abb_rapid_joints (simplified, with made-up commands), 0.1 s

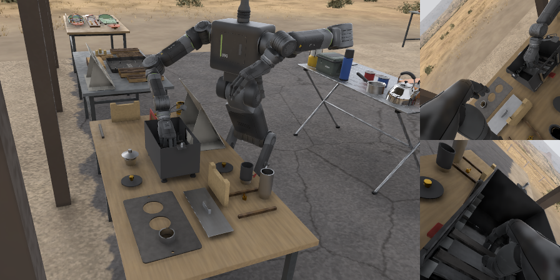R joints 56 29 -86 82 63 -37 -3, 477 -36 86, 0 0 -100, 53 85 0, 8, tips 15 35 124, 24 58 125, 6 59 125, -10 43 56, -22 42 51. L joints -36 113 39 99 125 -55 -28, 454 339 444, 0 0 -100, -70 71 0, 96, tips 15 12 123, 21 -106 124, 4 -106 125, -13 -107 122, -28 -104 102. Torso joints 380. Base. Camera 1535 970 883, -72 -53 -45, -61 79 4
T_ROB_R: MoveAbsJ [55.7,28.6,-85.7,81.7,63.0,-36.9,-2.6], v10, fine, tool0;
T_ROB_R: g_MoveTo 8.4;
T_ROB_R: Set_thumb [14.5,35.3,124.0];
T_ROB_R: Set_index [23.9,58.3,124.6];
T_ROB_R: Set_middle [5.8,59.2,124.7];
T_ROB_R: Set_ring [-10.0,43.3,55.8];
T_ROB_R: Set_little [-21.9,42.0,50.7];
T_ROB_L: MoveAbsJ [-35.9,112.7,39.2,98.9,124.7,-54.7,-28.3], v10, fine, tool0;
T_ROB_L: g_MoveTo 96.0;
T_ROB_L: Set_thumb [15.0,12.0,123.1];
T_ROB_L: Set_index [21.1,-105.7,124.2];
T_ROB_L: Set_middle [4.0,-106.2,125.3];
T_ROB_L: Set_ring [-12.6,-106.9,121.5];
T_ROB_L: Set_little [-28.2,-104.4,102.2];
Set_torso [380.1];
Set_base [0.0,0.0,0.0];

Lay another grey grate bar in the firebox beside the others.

T_ROB_R: MoveAbsJ [55.5,28.5,-85.7,81.5,62.7,-36.6,-2.6], v30, fine, tool0;
T_ROB_R: g_MoveTo 0.0;
T_ROB_R: Set_thumb [18.3,58.7,114.9];
T_ROB_R: Set_index [21.2,44.7,118.9];
T_ROB_R: Set_middle [5.5,48.1,119.1];
T_ROB_R: Set_ring [-10.1,43.6,55.6];
T_ROB_R: Set_little [-21.4,41.5,51.0];
